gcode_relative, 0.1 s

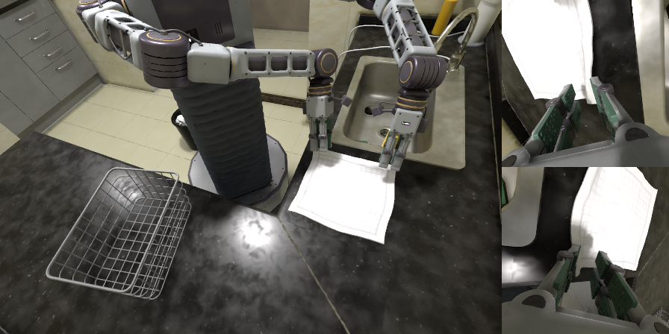R 493 226 805, 47 -17 -87, 55 -71 44, 28. L 634 361 806, 33 -32 -89, -63 63 -46, 28. Camera 950 -80 1408, -61 10 -78, 34 93 -14

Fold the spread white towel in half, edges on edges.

T1 G91 G1 X6.8 Y-5.3 Z8.4 A1.4 B2.5 C0.6 S36.8
T2 G91 G1 X6.3 Y-7.3 Z7.9 A1.6 B1.5 C0.1 S36.7
